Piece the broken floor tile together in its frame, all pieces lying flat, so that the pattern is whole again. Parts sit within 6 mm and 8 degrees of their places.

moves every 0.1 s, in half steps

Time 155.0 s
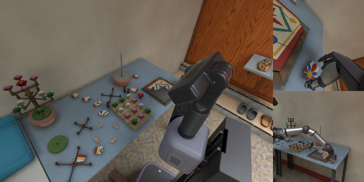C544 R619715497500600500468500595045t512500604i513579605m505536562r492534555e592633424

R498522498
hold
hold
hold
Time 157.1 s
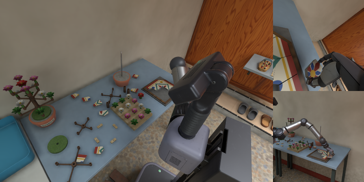C544 R606705492499600500543501590033t512507605i513569605m506536553r492534549e565617421

R436496471500592500500m500501499r500501499
R436500469500594500500
R436504467500598500500
R438504465500600498500
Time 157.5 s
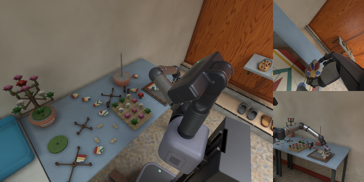C544 R596705487499600499581501559034t512507605i513569605m506537553r492535548e537634418

R438502465502600498500m500501500r499501499e430618468
R440500467502598498500e463594478
R440498467502598498500e483566487
R440500467500598500500e502548498
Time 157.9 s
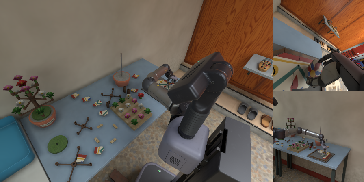C544 R586706483499600500599501510034t512507605i513569605m506538553r491536547e527650413

R440502467500598500500
R440502469500598500500
R442506469500594500500
R446508471500590500500
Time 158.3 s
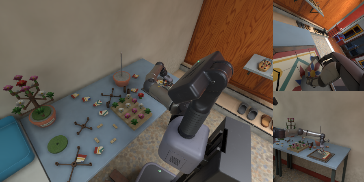C544 R577707479499600500592501460034t512507605i513569605m506538553r491536547e530654415

R457512476500576500500
R469512482500560500500
R483510489500538500500
hold
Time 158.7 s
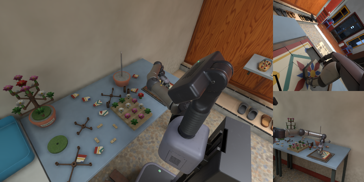C544 R572709476500600500575500433034t512507605i513569605m506538553r491536547e535654418

R498502496
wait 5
R502498498
hold
hold
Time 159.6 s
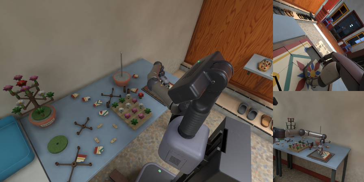C544 R572710476500600500573500432034t512507605i513569605m506538553r491536547e536654419

R504500496501500510500
R508502494501500518500
R510504491501500526500e506488506
R510506491502500528500e508488506
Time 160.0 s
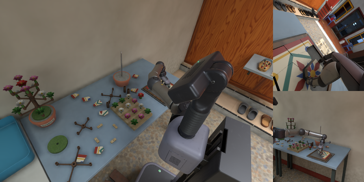C544 R572710475491600501573507432034t512507605i513569605m506538553r491536547e536653419

R506508494501500524500
R506510496499500516500
R504512498
R502512498500500504500
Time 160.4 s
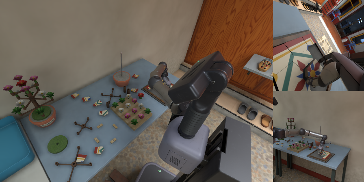C544 R573712475482598501572514432034t512507605i513569605m506538553r491536547e538652420

R500510498
R500508500
R498504502
R498502502
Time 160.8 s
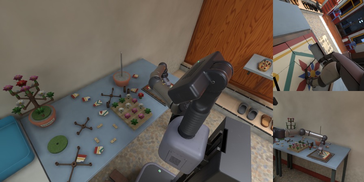C544 R573714476481598501572514432034t512507605i513569605m506538553r491536547e538653420

hold
hold
R500498498
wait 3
Re506480506
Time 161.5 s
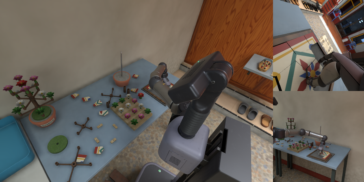C544 R573714476482598501572514432034t512507605i513569605m506538553r491536547e539653420

Re517454511
Re525436515
Re529436514
Re531436514
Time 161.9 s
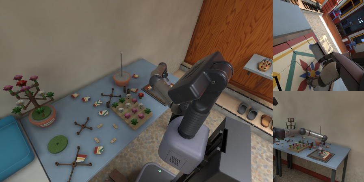C544 R573714476481598501572514432034t512507605i513569605m506538553r491536547e539650421

Re531434514
Re580380526
Re598376527
Re595412521
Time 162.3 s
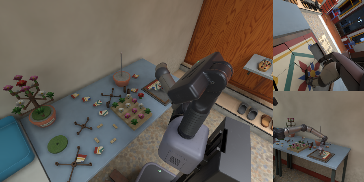C544 R573714475481598501571514431034t512507605i513569605m506538553r491536547e547637424

R494496502t500510499i501491499e575452514
R496498500t500502500i500498500
Rt500499500i500501500
Rt500498500i500502500
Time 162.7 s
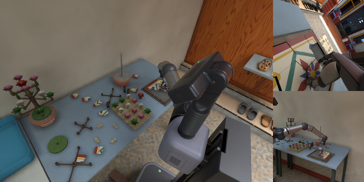C544 R573714476481598501572514432037t512505605i513571605m506538553r491536547e556631425

R500488498t500497500i500503500
R500466498t500496500i500504500
R496442492500494500500t500498500i500504500m500499504r500499503
R483420479500478498500i500503500m500500505r501498505
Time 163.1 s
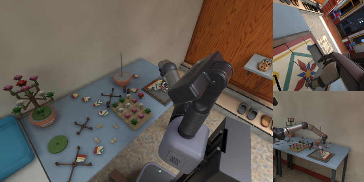C544 R572709476481598501573514433042t512502605i513575605m506537555r491535549e556628424

R466414460500460498500m500500505r501499506
R442426437502444496500m500500505r500499505
R425448420502434494500e435402419
R413470409502430494500m500499503r500500502
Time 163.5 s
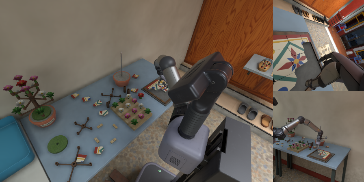C544 R564699466484599497589513457042t512502605i513576605m506537561r491533554e548613415

R407484407502426494500
R403494407502426496500
R399496407502426496500m500500501
R397498410502428496500
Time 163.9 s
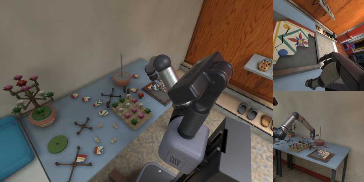C544 R548698452489599492599511496042t512502605i513576605m506537562r492534555e537603401

R395498414502426496500e449470407
R393500416502428496500e455476408
R389500420504426496500e465480412
R388498422504428498500e471484417
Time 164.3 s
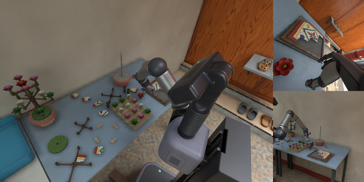C544 R531698440495599490593508535042t512502605i513576605m506537562r492534555e529599386

R386498424504426498500e474488419
R384498428504426500500e476494421
R382498430504426500500e478498429
R380498435504428500500e489496451
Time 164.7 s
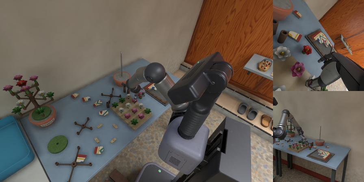C544 R513698429499600492572506569042t512502605i513576605m506537562r492534555e525598373

R378498437504428500500e496496472
R377500443504428502500e501496490
R375498445504426502500e498502492
R373498449504426504500e494506500
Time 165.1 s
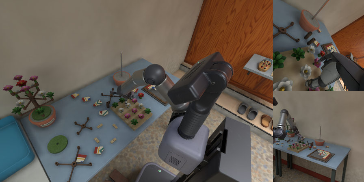C544 R494698421502600494540504591042t512502605i513576605m506537562r492534555e524597370

R371498451504426504500e488512503
R371498455504428504500e484516501
R371500457504428504500e478522499
R370502461504428504500
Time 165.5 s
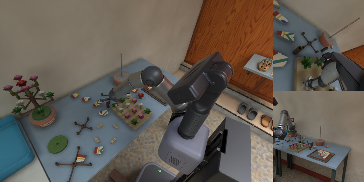C544 R473698414503600497502503600042t512502605i513576605m506537562r492534555e522600370

R372506465504428504500
R380520471502428506500
R397534476502434504500
R431548484502446504500e473542520
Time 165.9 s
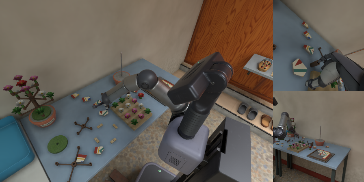C544 R455701410501600500465501594042t512502605i513576605m506537562r492534555e517605371

R461550490500460504500e479534519
R486536495e489522515
R498520498500488502500e494510506
hold
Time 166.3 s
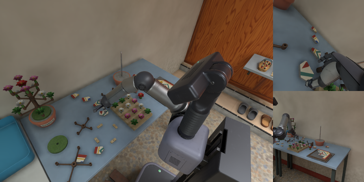C544 R452707410500600500452500588042t512502605i513576605m506537562r492534555e515610373

hold
hold
hold
hold
R500516498e494512506
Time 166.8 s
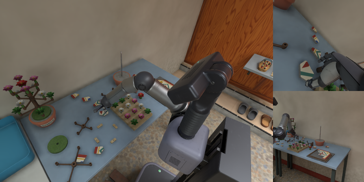C544 R452707410500600500452500588042t512502605i513576605m506537562r492534555e514610373

R500532498e489522511
R500548498e482532509
R500552498e482534509
R500548498e484534509
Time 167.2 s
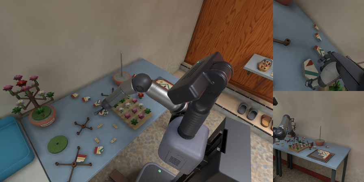C544 R452714409500600500452500588042t512502605i513576605m506537562r492534555e512614375

R502538498e489528511
R502522500
hold
hold
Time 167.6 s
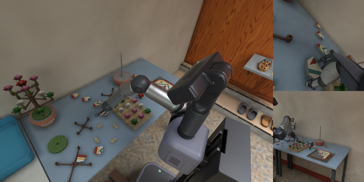C544 R452718410500600500452500588042t512502605i513576605m506537562r492534555e511617376

R500500498
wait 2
Rt500503500i500495500
Rt500511500i500488500
Ri500488500
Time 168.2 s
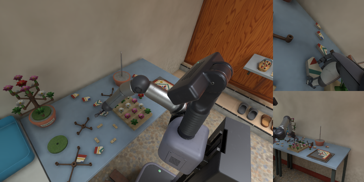C544 R452718410500600500452500588031t512508605i512568605m506537562r492534555e511618376

Rt500510500i500488500
Rt500504500i500495500
R500494500t501501500
R502476498t501507499i501491498m500500497r500500498
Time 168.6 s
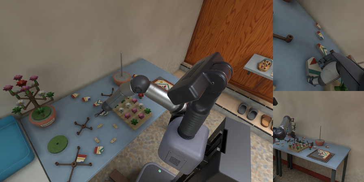C544 R452718410500600500452500588027t512510605i512564606m506537562r492534555e511617376

R502452500t501513498i502486497
R512416503500506500500r500500497
R527390513500510500500t501516497i502485497m500500497
R562394531500520500500r500500498e565416516
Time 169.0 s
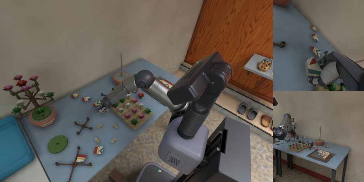C544 R454706411500600500455500589025t513512604i513563605m506537558r492534552e515610377

R597418547500526500500t501515498m500500497r500500498e569420514
R626450561500532500500m500500497r500500498e563434509
R638474568500534500500e554446503
R644488572500536500500m500500498r500500498e546458499
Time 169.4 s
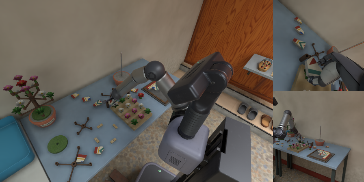C544 R472698420500600500470500595026t513511604i513563605m506537555r492534550e525599378

R646496574500536500500e540466502
R646498574500538498500m500501498r500501498
R646498574500538498500
R646498572500536498500
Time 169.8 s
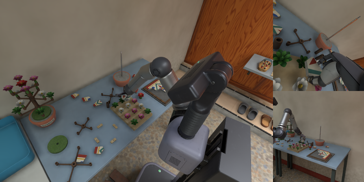C544 R495698432500600500489500599026t513511604i513563605m506538553r492535548e531594379

R648498572500536500500e527488513
R646498572500536500500r500501499e525492521
R646498572500536500500e528494531
R646498574502536498500e528498537
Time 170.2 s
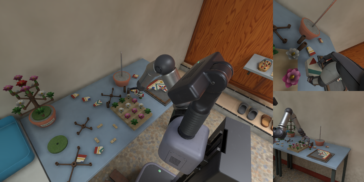C544 R518698443500600500509500600026t513511604i513563605m506538553r492536547e536592381

R646498574502536498500e532500544
R646498574502536498500
R646498572500536500500
R646500572500536500500
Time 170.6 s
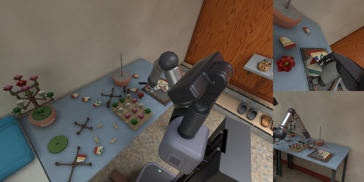C544 R541698455500600500528500596026t513511604i513563605m506538553r492536547e541592389

R644506570500536500500
R634524567502536498500
R617542558502532498500
R582556540502526498500
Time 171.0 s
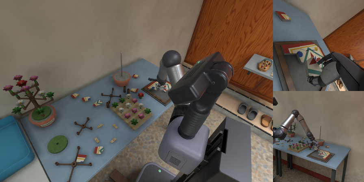C544 R562702465500600500545500589026t513511604i513563605m506538553r492536547e547596399

R547558521
R519544509500510500500
R506526502
hold
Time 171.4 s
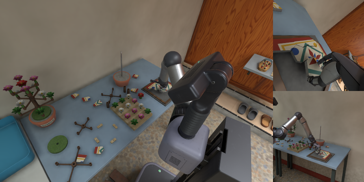C544 R566709467500600500550500586026t513511604i513563605m506538553r492536547e551601407

hold
hold
hold
R498502496508500494500
R498504492513500487500
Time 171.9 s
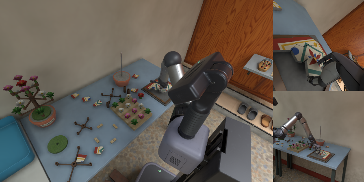C544 R566709467501600500551500586026t513511604i513563605m506538553r492536547e552602408

R495506490519500481500
R494506492519500479500
R494508494515498481500
R494510496509500485500
